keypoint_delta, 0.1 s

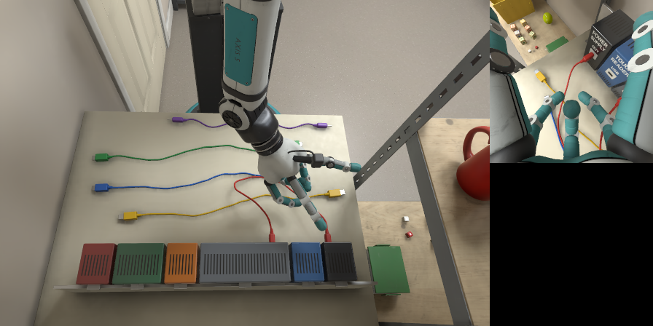R 165 655 241, 57 72 -40, -82 56 -15, 95, tips 0 -125 123, 111 -36 129, 12 16 147, 13 -17 93, -19 -7 147. Base. Camera 756, 5 90 43, 100 -6 0

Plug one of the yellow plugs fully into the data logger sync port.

R505502494514496540516503509t500500500i499500501m500500500r500500500l500500500 B500500500
